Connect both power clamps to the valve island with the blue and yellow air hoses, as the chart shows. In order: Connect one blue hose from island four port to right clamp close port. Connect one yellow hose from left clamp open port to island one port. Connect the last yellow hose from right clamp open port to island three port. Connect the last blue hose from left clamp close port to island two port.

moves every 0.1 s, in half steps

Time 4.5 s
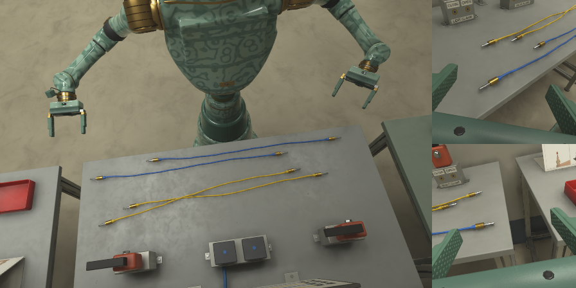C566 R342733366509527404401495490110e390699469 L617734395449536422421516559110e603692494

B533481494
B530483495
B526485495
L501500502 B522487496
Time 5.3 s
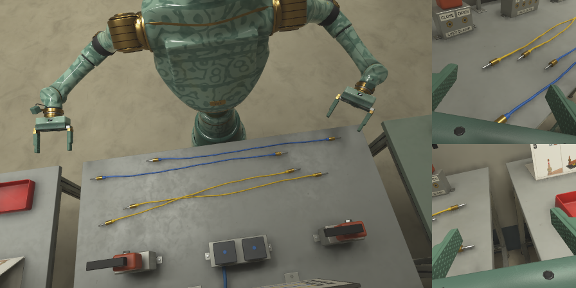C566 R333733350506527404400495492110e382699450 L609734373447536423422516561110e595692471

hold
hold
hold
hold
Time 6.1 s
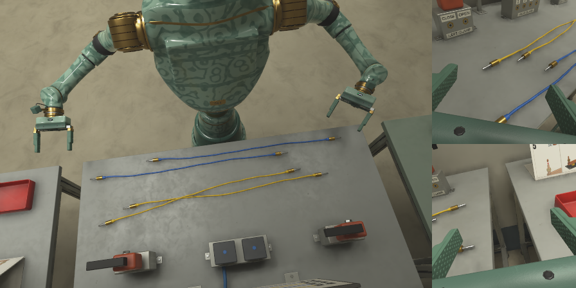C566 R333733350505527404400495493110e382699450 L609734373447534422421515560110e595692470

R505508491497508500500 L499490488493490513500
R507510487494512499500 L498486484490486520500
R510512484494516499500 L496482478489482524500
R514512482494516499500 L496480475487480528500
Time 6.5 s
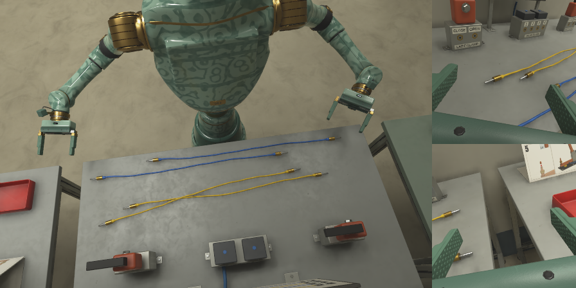C566 R335736347496524403400495503110e387704450 L608730370453520414413506549110e591697470

R512514483495516497500 L496478475486478531500
R510512484495518497500 L497480477487478533500
R512512486495518497500 L497480477487480533500
R515510486493518498500 L496480475489482534500
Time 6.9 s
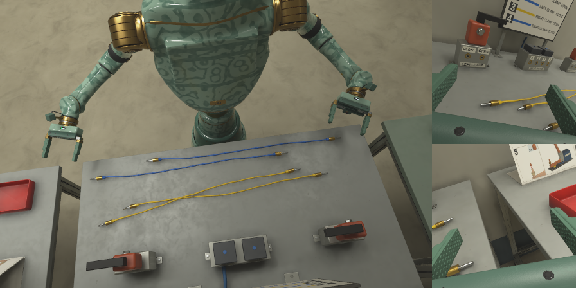C566 R338738344484520403401498516110e394709449 L608726365464501407407488536110e582705468

R513508487492516496500 L496482475490482533500
R511508489493516495500 L499484476490480533500
R510508490493516495500 L497484477492482535500
R511506491493516495500 L496484478493484536500
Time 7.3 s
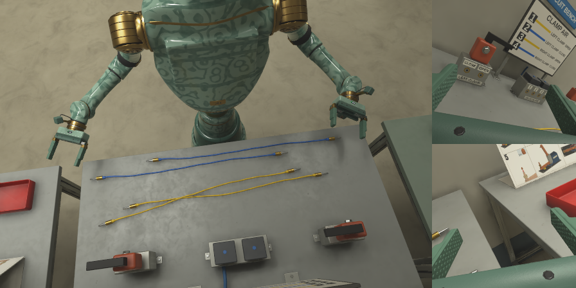C566 R340740341473515405404503528110e401714446 L607723359478488403409466525110e574711466

R513506490495518494500 L494488477493484536500
R512506493495518494500 L494490477496484537500
R511504494493516495500 L493492478497486535500
R511504494493516495497 L490492477498486537500
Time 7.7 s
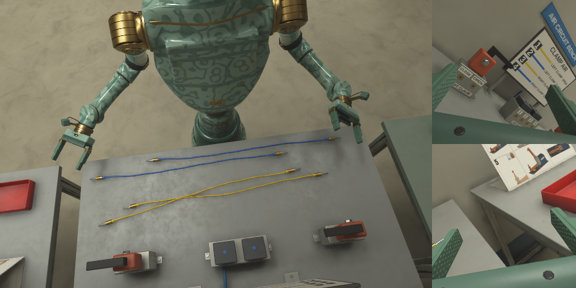C566 R342741340461513409409508540108e409717445 L606721354494480402420443516110e565716463

R511504494494516492500 L490496477500488538500
R511504494494516492496 L489498476500490538500
R512504496495516494500 L486502475502490539500
R510504497495516494496 L484504477505492539500
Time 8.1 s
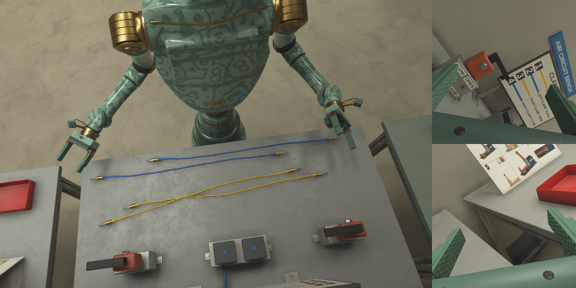C566 R345742339451511414415515550099e415720442 L603721349508482402439421510110e559718462

R509504498495516491500 L482508476508494537500
R509502498495516491496 L477512477511496537500
R510502500495516491500 L476514479513498536500
R510504500495516491496 L473516478516500536493
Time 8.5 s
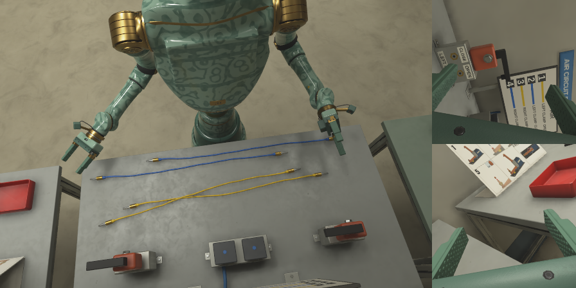C566 R347743339442512420423523559091e419721441 L598724344514493401464407501110e561717463

R509502498497516492500 L468520479518500536500
R509502498498516491496 L467522480522502534495
R508504501497516490500 L466522483523504530500
R507504502497514490496 L463524486525506529495
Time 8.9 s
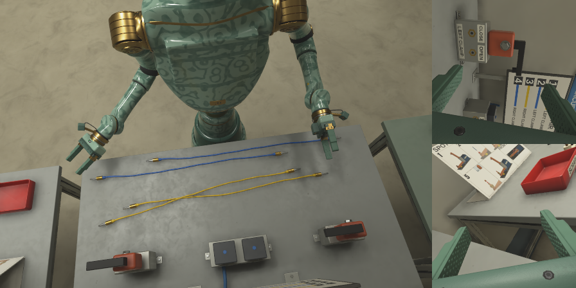C566 R349744339434515427432529567083e422722440 L590728339512512401488402487093e575711465

R507504502500514490500 L462526487528508526500
R506504501500516490495 L459526489531508524496
R506504501500516490500 L458524492533508523500
R506506501501514489495 L459524494534508521495e580456450
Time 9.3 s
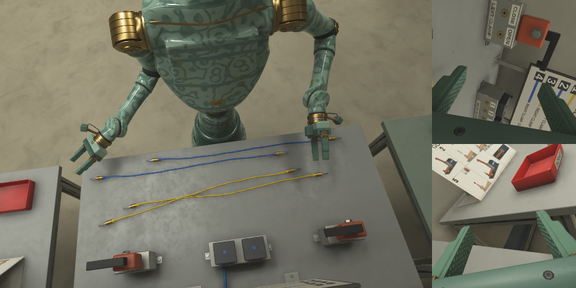C566 R350745339427520435443534575073e425723438 L581734337502536407505407465084e595702458

R507506502503514488500 L459522496536508520500
R505506503503514488495 L459520499536508517496
R504506502506512488500 L460518501538506513500
R506506501509512488495 L462518504540506512495
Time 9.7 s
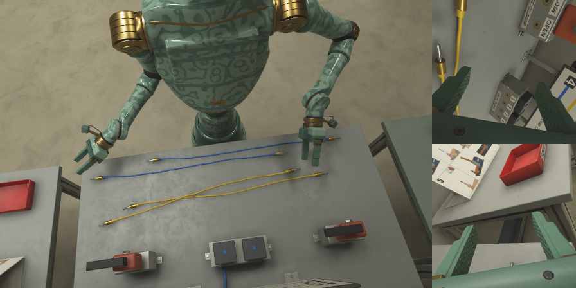C566 R351746340423529443454536581063e426724436 L572739337492560420513421440075e609694446

R506506501509512488500 L462514507539506510500
R506508501507510487497 L462512507539506510495
R506508498510508487500 L462512510539504508500
R506508498511508489500 L461510512539504505495
